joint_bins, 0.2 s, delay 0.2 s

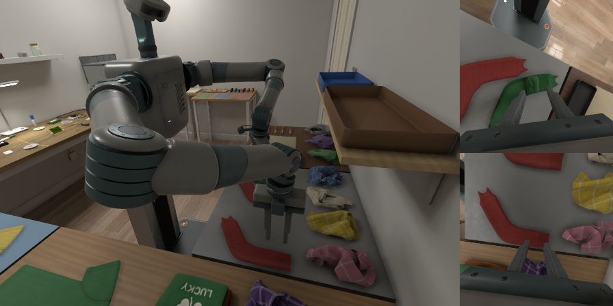R joints 91 51 -110 107 -95 71 -32, 569 -300 859, 0 1 -100, 100 -1 0, 38. L joints 90 27 -115 122 -96 80 -54, 429 149 841, -12 21 -97, -51 83 24, 56. Torso joints 723. Camera 591 -769 1377, -27 85 -46, 96 28 -5

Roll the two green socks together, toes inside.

128 128 128 128 128 128 128 76 122 148 128 144 98 113 131 121 128
